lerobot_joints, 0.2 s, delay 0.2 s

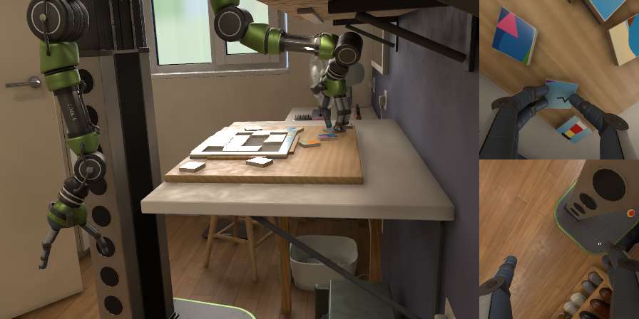R joints -8 -30 41 -25 -49 -19, -105 -266 669, -8 10 -99, 67 74 3, 126, tips 0 -75 146, 12 74 147, -12 74 147. L joints 4 8 73 -29 -108 -49, 456 295 903, 1 -1 -100, -73 68 -1, 30, tips 0 24 145, 12 -23 147, -12 -24 147. Torso joints 837. Base. Camera 669 -1126 1166, -34 91 -25, 94 33 -5
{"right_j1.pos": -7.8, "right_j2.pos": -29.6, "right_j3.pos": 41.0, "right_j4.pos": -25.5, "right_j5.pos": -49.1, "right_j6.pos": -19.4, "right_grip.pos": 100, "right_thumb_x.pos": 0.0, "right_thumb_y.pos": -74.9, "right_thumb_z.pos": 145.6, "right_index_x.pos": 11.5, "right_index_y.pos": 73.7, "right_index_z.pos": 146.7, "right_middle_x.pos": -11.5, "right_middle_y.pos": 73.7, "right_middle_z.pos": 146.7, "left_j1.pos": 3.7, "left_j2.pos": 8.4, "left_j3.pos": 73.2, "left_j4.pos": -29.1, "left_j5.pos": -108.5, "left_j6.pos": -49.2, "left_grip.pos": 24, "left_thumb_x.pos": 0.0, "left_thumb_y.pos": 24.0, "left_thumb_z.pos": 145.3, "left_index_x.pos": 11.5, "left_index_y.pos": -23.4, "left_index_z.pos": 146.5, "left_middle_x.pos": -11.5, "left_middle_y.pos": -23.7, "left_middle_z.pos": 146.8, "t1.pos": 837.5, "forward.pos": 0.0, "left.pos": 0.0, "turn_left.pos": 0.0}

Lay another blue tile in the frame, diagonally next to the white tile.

{"right_j1.pos": -7.8, "right_j2.pos": -29.6, "right_j3.pos": 41.0, "right_j4.pos": -25.5, "right_j5.pos": -49.1, "right_j6.pos": -19.4, "right_grip.pos": 100, "right_thumb_x.pos": 0.0, "right_thumb_y.pos": -74.8, "right_thumb_z.pos": 145.6, "right_index_x.pos": 11.5, "right_index_y.pos": 73.6, "right_index_z.pos": 146.7, "right_middle_x.pos": -11.5, "right_middle_y.pos": 73.6, "right_middle_z.pos": 146.7, "left_j1.pos": 3.9, "left_j2.pos": 7.6, "left_j3.pos": 76.5, "left_j4.pos": -29.2, "left_j5.pos": -110.5, "left_j6.pos": -50.6, "left_grip.pos": 12, "left_thumb_x.pos": 0.0, "left_thumb_y.pos": 7.7, "left_thumb_z.pos": 139.3, "left_index_x.pos": 11.5, "left_index_y.pos": -10.8, "left_index_z.pos": 142.6, "left_middle_x.pos": -11.5, "left_middle_y.pos": -9.6, "left_middle_z.pos": 142.4, "t1.pos": 837.4, "forward.pos": 0.0, "left.pos": 0.0, "turn_left.pos": 0.0}
